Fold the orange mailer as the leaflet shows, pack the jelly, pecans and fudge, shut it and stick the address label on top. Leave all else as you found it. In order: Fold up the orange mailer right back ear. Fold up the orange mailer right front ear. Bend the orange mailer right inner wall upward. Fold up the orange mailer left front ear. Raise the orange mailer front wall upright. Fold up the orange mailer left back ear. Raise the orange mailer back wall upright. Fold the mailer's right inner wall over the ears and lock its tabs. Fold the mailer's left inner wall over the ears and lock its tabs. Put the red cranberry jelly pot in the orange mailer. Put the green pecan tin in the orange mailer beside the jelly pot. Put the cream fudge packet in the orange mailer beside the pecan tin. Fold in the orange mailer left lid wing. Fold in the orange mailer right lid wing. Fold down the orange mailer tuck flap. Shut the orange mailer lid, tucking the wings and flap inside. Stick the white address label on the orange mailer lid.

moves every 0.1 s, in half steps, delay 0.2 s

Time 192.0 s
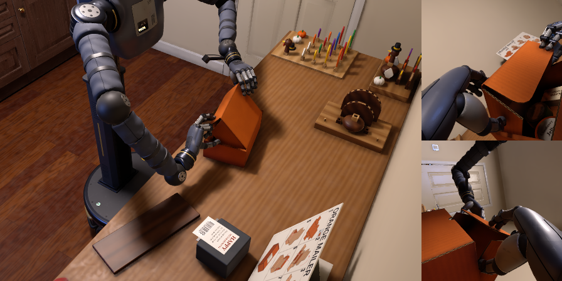C543 R514749529581520555474427564066t513510625i524591626m506592625r490540563l479539557e440692485 L540740575528571435483570569053t516487624i521419625m504419625r488418622l472416610e522708702

R505508512470508504500r500501497l500501498 L500504503507510489500
R505510512467506504500t504498500i500500499m500495500l500501498 L500506503509512489500i501500500
R505510512466504503500t504496500i500502500m500497500l500500499 L497506503513514487500
R503510510469506500500t504495500m500498500r500500501 L494506502515512487500
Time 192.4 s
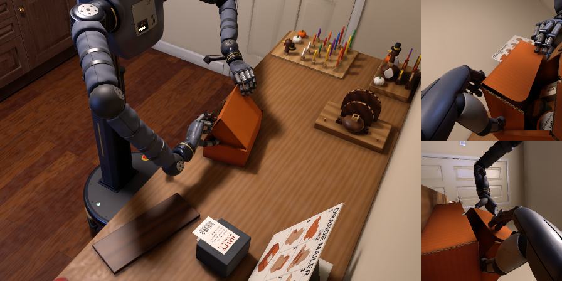C543 R514751531583533545480443579061t511512625i524588626m506589625r490541560l479540555e437684482 L540741576529571436494568573054t515487624i520418625m504419625r488418622l472416610e522707702

R504512507470504499500i500502500m500499500l500499501 L494504502518508487500i501502500
R502512506470502499500t504495501r500500502l501499502 L493504501521506488500
R504514505469500497500m500500501r500500502 L491508502521504490500
R503514503469500494500t505494500r500499502l500500502 L493514504512504493500i501502500
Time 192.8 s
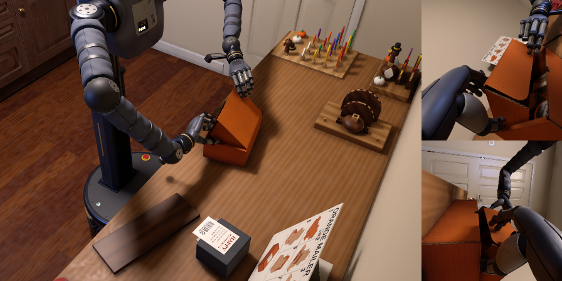C543 R514753533584541534481464591063t510511624i524590626m506588625r490541561l478540555e435678480 L539742577532575443506559581054t515487624i521418625m504419625r488418622l472416610e528699701

R501512502472498495500r500499502 L493516504502504493500
R500508500i500501500l500500502 L493518504498506494500i501503500
R496502498496502501500 L494520502496506493500e493514504
R487488497r500500501 L493522501498506491500e490520503
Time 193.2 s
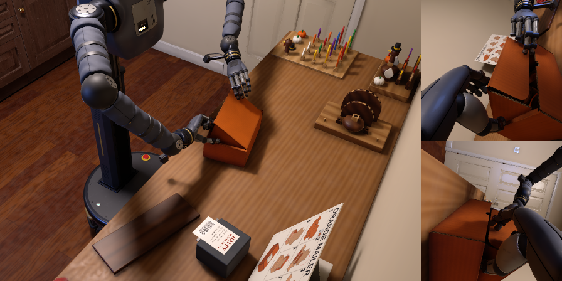C543 R514755534586544526479485596064t510511624i524590626m507589625r490540563l478540557e434674480 L537745578536577447512553584055t515487624i521417625m504419625r488418622l472416610e531695699

R478474492 L493524501498508491500i501505500
R468464487 L493528501499508490500i501505500
R458464481t501496500m499502500r500500502l500500501 L494532502498510488500
R449470467e439472489 L497532503497510487500
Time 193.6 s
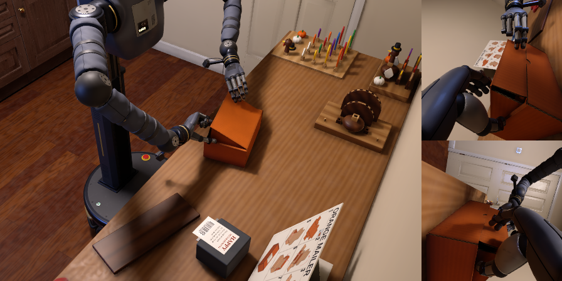C543 R510751533586545525480485597069t515506624i524591626m507589626r490540564l479539558e430671478 L536749578537573443520554582054t515487624i521418625m504419625r488418622l472416610e528700701

R449474452e427484491 L497532503500508487500
R457476442t500499500e427492494 L498526501499508490500
R469480445e443494498 L501522502499506493500
R484488469e473500499 L503522503
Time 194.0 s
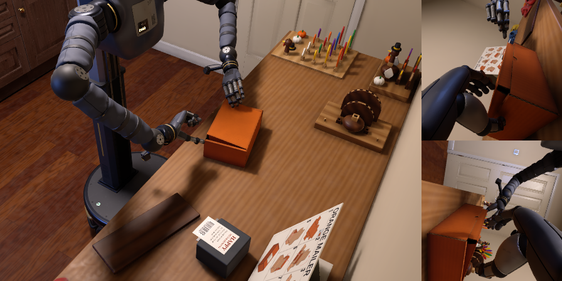C543 R499745524586545525480485597074t515502624i524591626m506591626r490540566l479539559e416666476 L535755578540569439531553579053t515487624i521420625m504419625r488418622l472416610e522708702

Re493498501 L503518503
L503510503502500499500
Li500502500
hold
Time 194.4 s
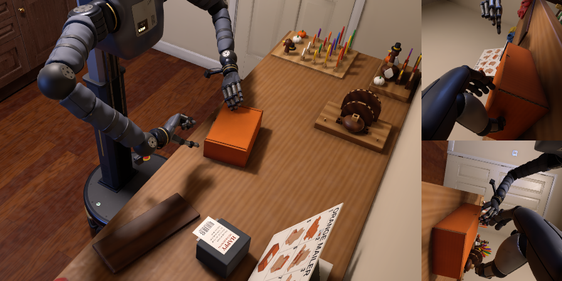C543 R496743518586545525480485597074t515502624i524591626m506591626r490540566l479539559e409665476 L535759578540568438533552579053t515487624i522419625m504419625r488418622l472416610e514717702

L500502500
hold
Li500501500
hold
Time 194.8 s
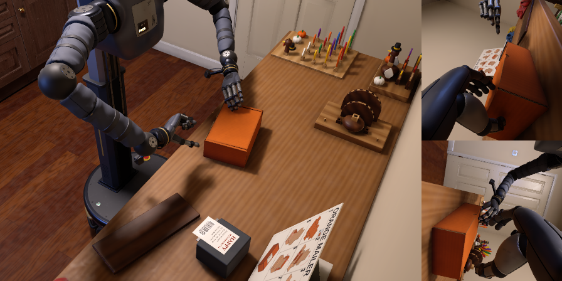C543 R496743518586545525480485597074t515502624i524591626m506591626r490540566l479539559e409665476 L535759578540568438533552579053t515487624i521420625m504419625r488418622l472416610e515716702

hold
Li500501500
hold
Li499500500
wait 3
Le494502500
Li501500500
hold
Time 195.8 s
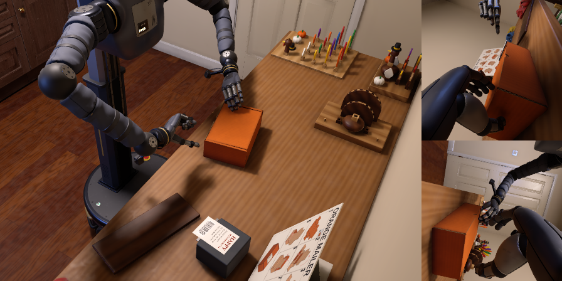C543 R496743518586545525480485597074t515502624i524591626m506591626r490540566l479539559e409665476 L535759578540568438533552579053t515487624i520419625m504419625r488418622l472416610e515716702

hold
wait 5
R498502488510512499500t500506500i500495500m500494500 L500496500505500503500t500494500m500506500r500506500l500504500e535468494
R495506475522522498500t500513500i500489500m500488500 L502490499509500505500t500488500m500512500r500512500l500510500e514488498
R493510461526526497500i500489500m500488500 L504488499511498507500t500488500m500512500r500512500l500510499
